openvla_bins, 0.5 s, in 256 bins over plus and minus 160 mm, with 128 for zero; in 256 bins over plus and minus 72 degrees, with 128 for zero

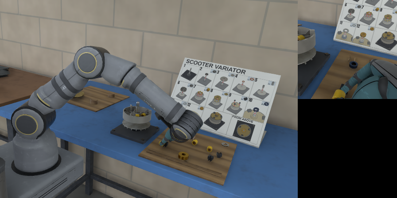R 52 149 878, -56 60 57, 57 -22 79, 3, tips 13 28 104, 14 50 105, 5 37 58. Base. Camera 456, 9 -94 -32

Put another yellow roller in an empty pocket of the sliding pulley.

84 52 161 112 129 99 1 128 128 128 128 128 128 128 128 125 128 128 128
